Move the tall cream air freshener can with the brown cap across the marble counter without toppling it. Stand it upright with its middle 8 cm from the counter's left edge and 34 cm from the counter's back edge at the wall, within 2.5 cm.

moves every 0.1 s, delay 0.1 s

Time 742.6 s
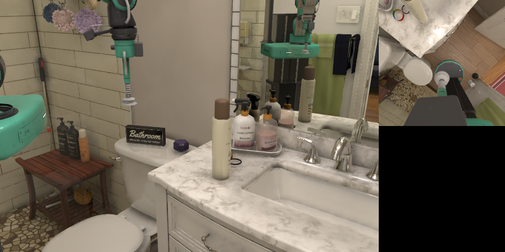C519 R457564477499600500510500401040e395455448

R500500499
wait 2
Re503495501
Re505491502
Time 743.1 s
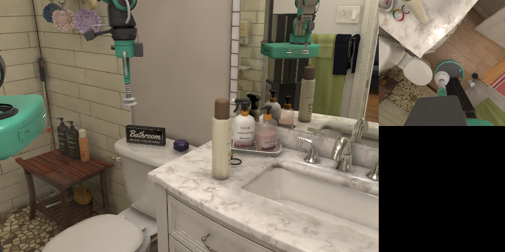C519 R457564477499600500510500401040e395455448

Re507488503
R500501499e508488504
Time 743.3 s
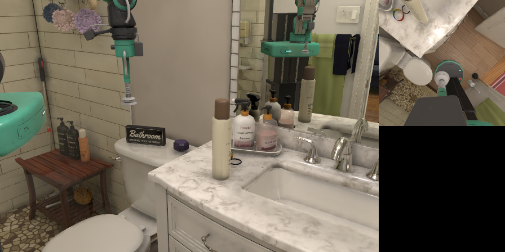C519 R457564477499600500510500401040e396454449

R500501499e509487504
Re510485504
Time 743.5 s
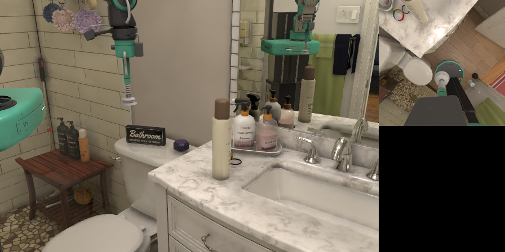C519 R457564477499600500510500401040e397451449

Re511484505
Re512484505
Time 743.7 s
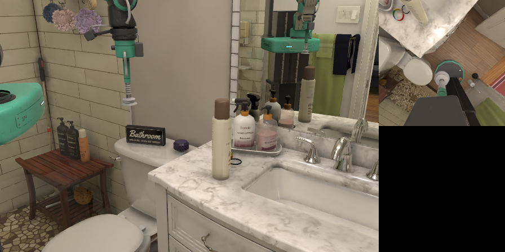C519 R457564477499600500510500401040e399448450

Re512485505
Re512485506
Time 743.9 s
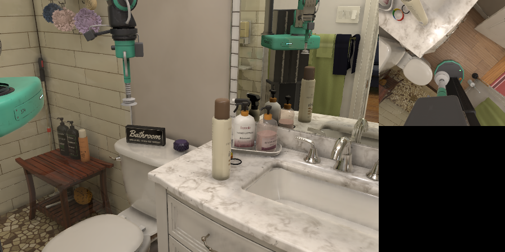C519 R457564477499600500510500401040e402445452

R500500499e513485506
Re513486506
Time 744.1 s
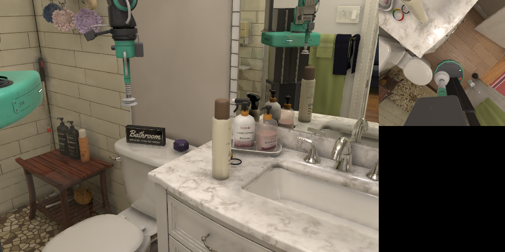C519 R457564477499600500510500401040e404441453

Re512486506
Re512487506
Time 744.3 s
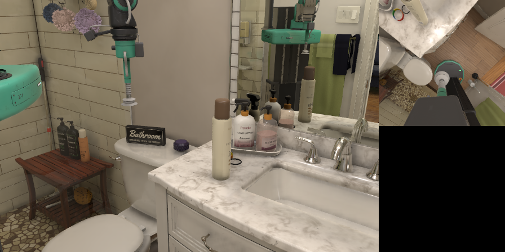C519 R457564477499600500510500401040e407438454

R500499499e512488506
Re512488506
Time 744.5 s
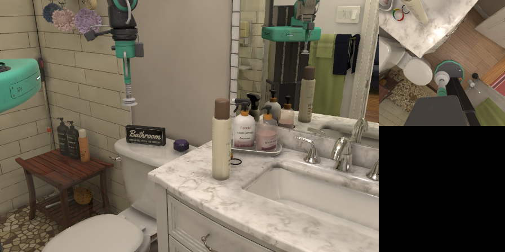C519 R457564477499600500510500401040e410436455

Re511490505
Re508492504
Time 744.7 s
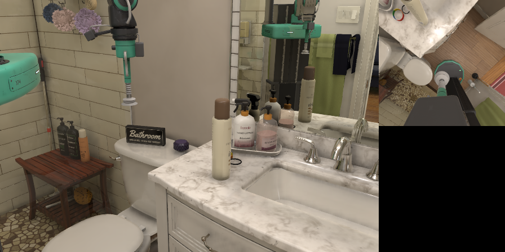C519 R457564477499600500510500401040e413433456

Re505494502
Re503496501
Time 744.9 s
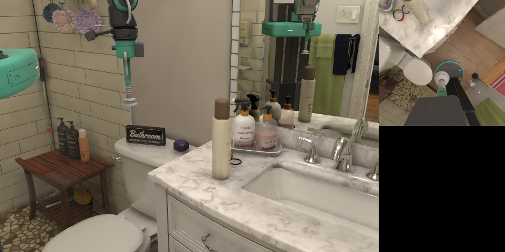C519 R457564477499600500510500401040e415431457

hold
R500498499
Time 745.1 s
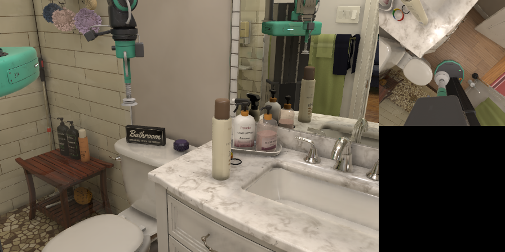C519 R457564477499600500510500401040e415431458

hold
hold
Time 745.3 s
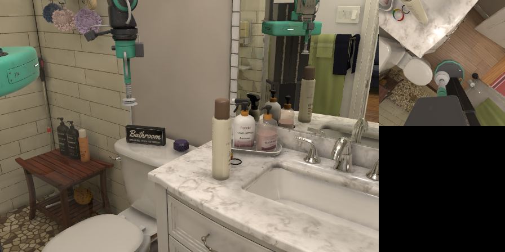C519 R457564477499600500510500401040e416431458

hold
R508499503501500499500
R518499508502500498500
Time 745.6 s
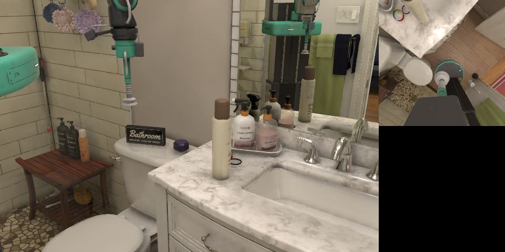C519 R457564477499600500510500401040e415431458

R528499512502500497500
R534499515502500496500
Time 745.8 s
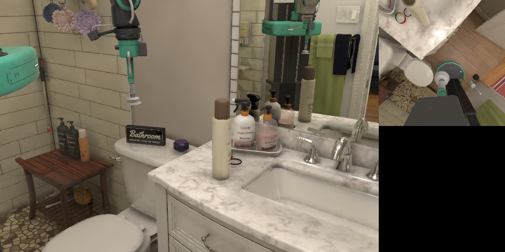C519 R461564479501600501510501401040e417431458

R540498519502500495500
R545498521503500495500
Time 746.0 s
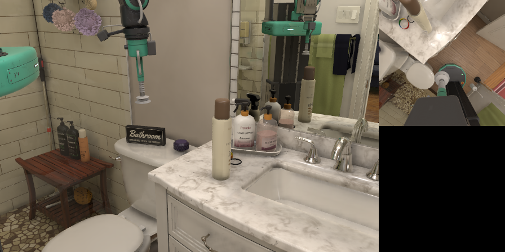C519 R468564482503600502510502401040e420433460

R547498522503500496500
R547498521502500496500
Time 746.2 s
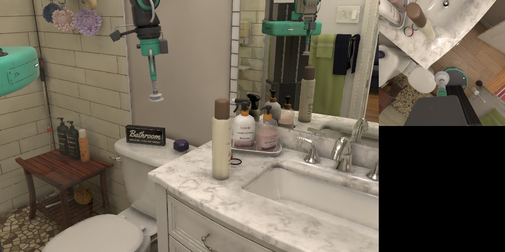C519 R478564487506600504510503401040e424436461

R546498521502500496500
R545497521502500496500
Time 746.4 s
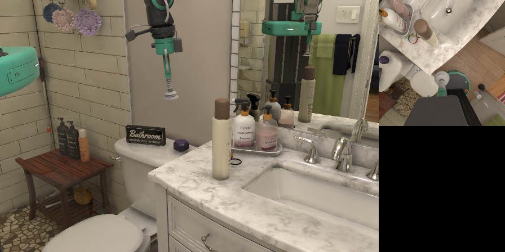C519 R488564492509599505510504401040e429441464

R545498521502500496500
R545498521502500496500
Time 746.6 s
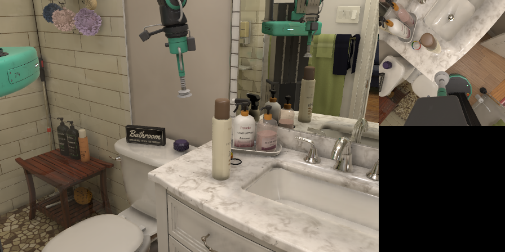C519 R498564496511599506510505401040e433445466

R543499520502500497500
R540499519502500497500
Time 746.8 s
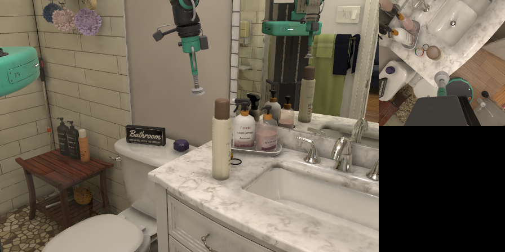C519 R508564501513599507511506401040e438451468

R533500515
R526500511501500498500
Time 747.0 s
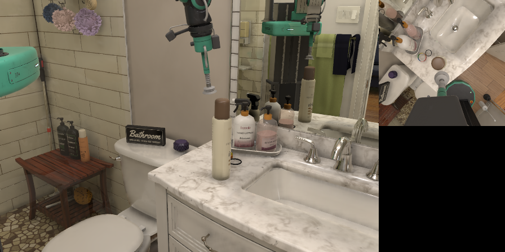C519 R517564505514599508511507401040e442458470

R516500507
R509500503
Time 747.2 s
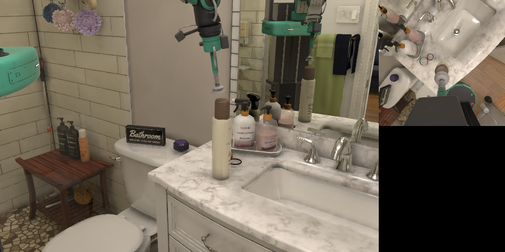C519 R523564508515598509511507401040e445464471

R503499501
hold
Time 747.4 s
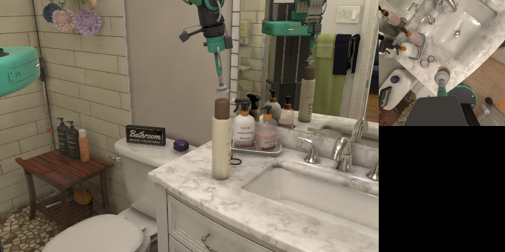C519 R525564509515598509511507401040e446467472

hold
hold
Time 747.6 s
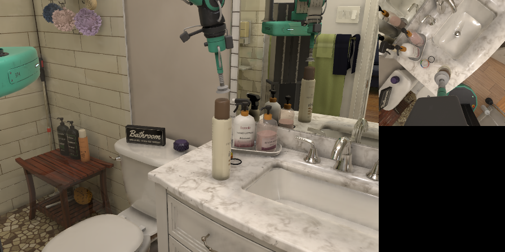C519 R525564509516598509511507401040e446467472

hold
R498498498
R498498497
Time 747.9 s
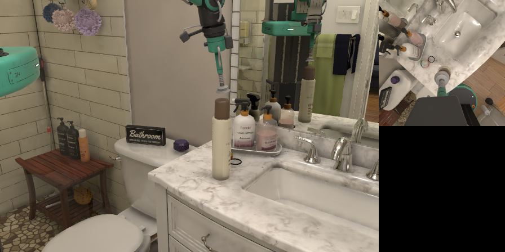C519 R525565509516598509511507401040e446467472

hold
hold
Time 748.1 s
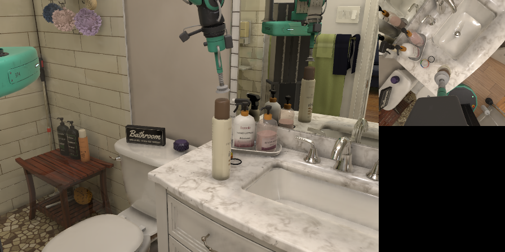C519 R525564509516598509511507401040e446467472

R499499499
hold
R498502498
R498506497
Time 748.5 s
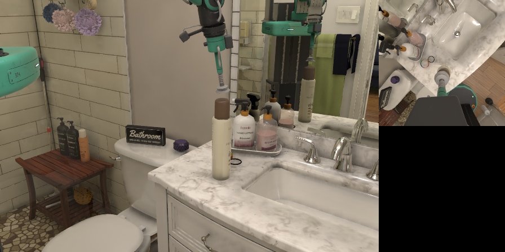C519 R525564509516598509511507401040e446467472

R498510497
R499513498
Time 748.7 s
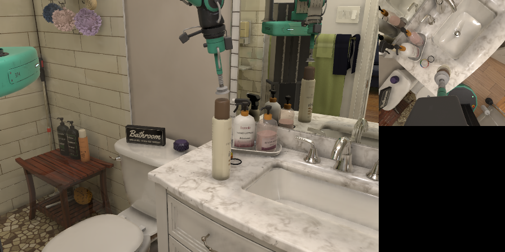C519 R525565509516598509511507401040e446467472

R499511499
R499508499
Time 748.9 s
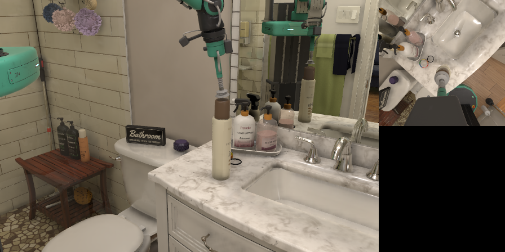C519 R525568508516598509511507401040e447468472

R500506499
R500506499
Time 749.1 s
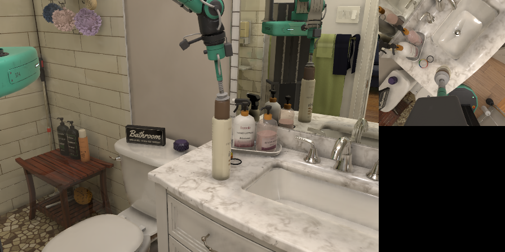C519 R525570509516598509511507401040e447469472

R499504499
hold
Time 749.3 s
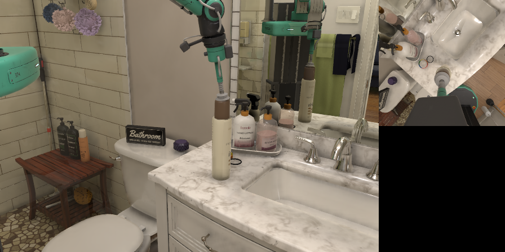C519 R525572509516598509511507401040e448471472

hold
hold
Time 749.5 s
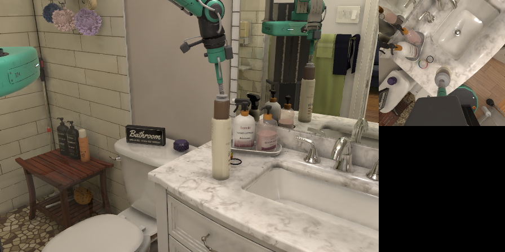C519 R525572509516598509511507401040e448471472

R499501498500500500460
hold
hold
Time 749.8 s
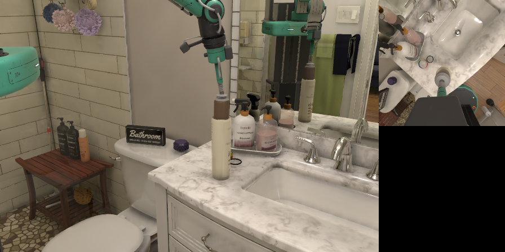C519 R525572509516598509511507401040e448471472

R498499498
R499496498
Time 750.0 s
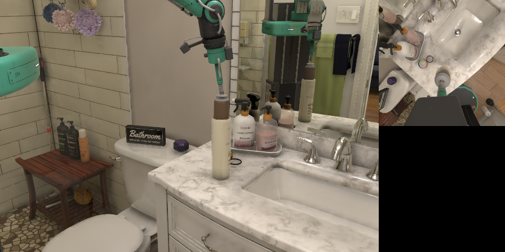C519 R525572509516598509511507401000e448471472

R503492500
R506487501
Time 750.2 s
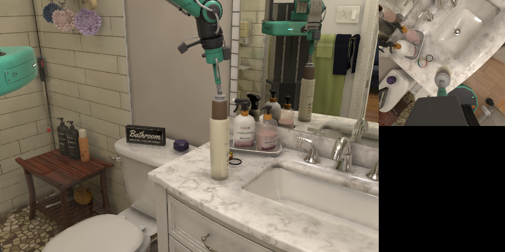C519 R523572508515598509511507401000e448471472

R505486500
R503484499
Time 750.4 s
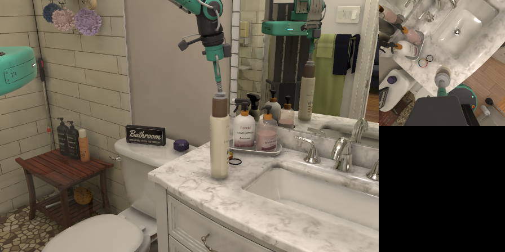C519 R524570508515598509511507401000e448471472

R502486499501500499500
R501490499
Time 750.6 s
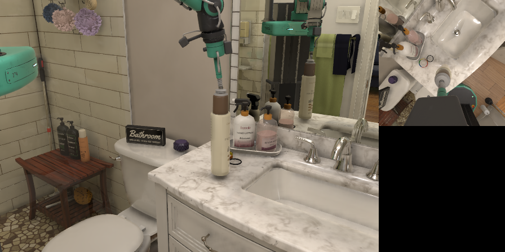C519 R524567508515598509511507401000e447470472

R501497499
hold
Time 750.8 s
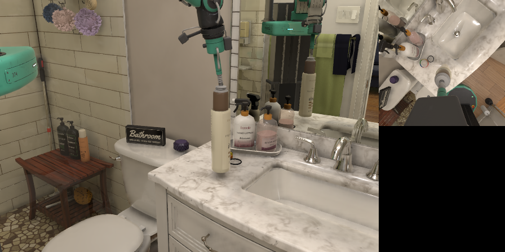C519 R524565508516598509511507401000e447468472

hold
hold
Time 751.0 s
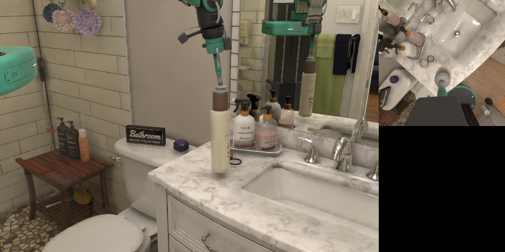C519 R524565508516598509511507401000e447468472

hold
R503499500
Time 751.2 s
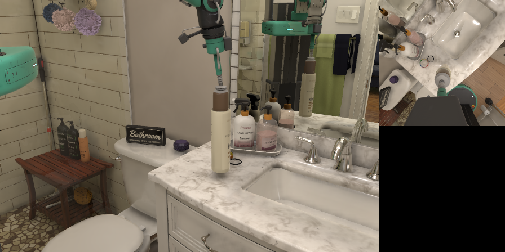C519 R524565508516598509511507401000e447468472

R504499500
hold
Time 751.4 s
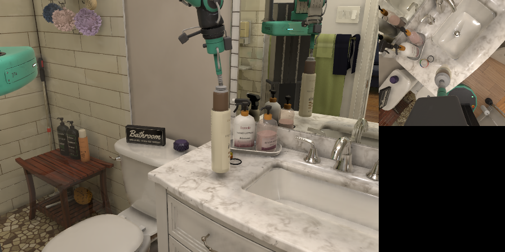C519 R525565508516598509511507401000e447468472

R503499499
hold
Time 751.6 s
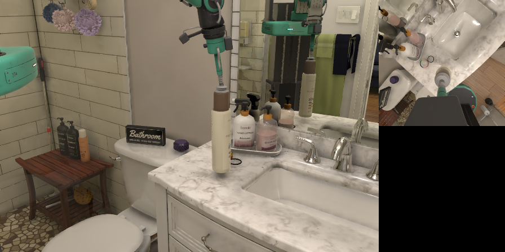C519 R525565508516598509511507401000e447469472

hold
R497499507
R492499515
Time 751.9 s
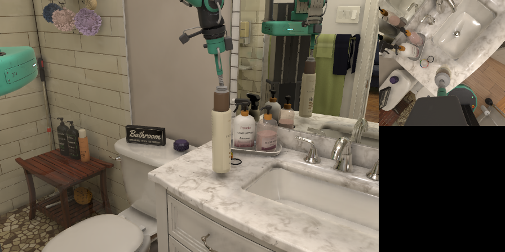C519 R525565508516598509511507401000e447469472

R486499524
R482499529
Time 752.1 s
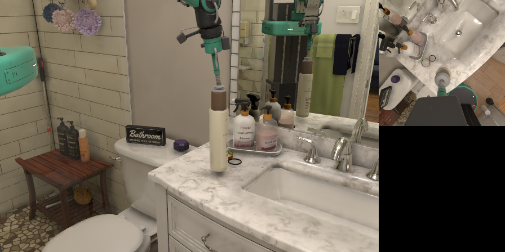C519 R522566513516598509511507401000e446469473

R478499535500500501500
R476499538
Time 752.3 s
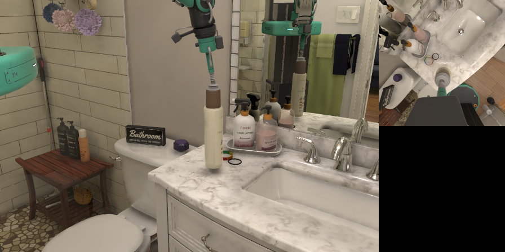C519 R518566519516598509511507401000e444468476

R476499539
R478500536501501501500
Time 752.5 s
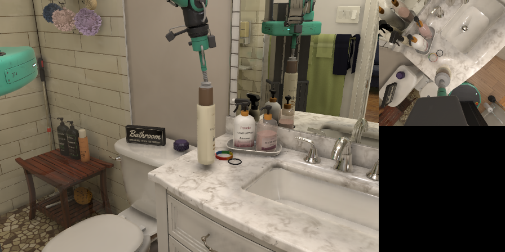C519 R512566528515599508511506401000e442468481

R482503530
R486508523
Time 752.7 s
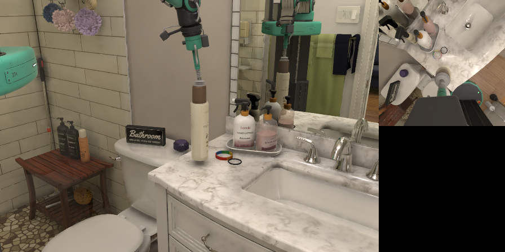C519 R508566535514599508510507401000e440469485

R493511513
R499511505
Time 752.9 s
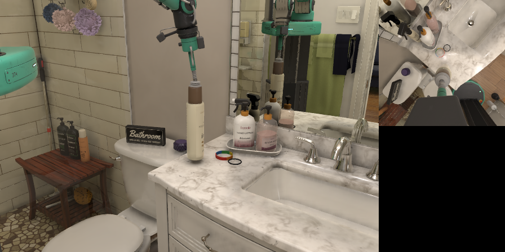C519 R505568540514599508510507401000e438470487

R502509500
R501507499
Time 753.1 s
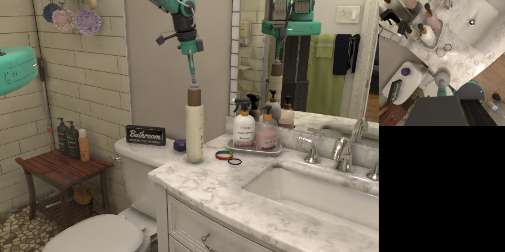C519 R505571541514599508510507401000e438472488

R501504499
R502502499
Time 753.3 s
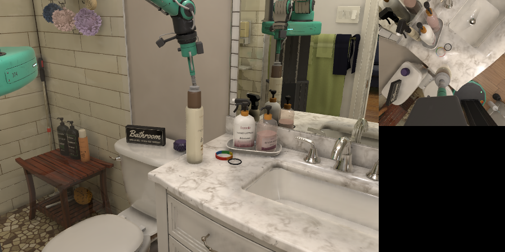C519 R504572540514599508510507401000e439473489

hold
R502503499
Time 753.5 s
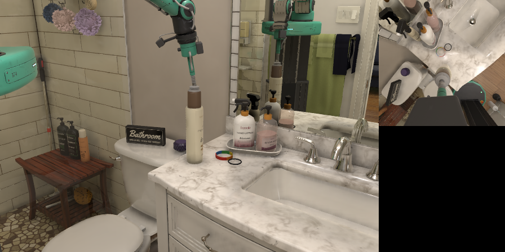C519 R504572540514599508510507401000e439473489

hold
hold
R501504499499500500530
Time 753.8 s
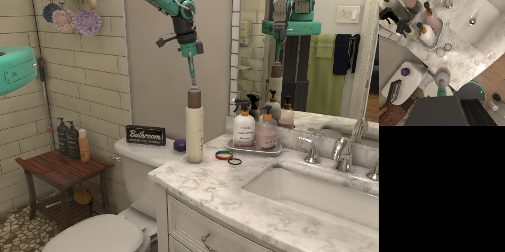C519 R505572540514599508510507401000e439473489

R501503499
R501500499
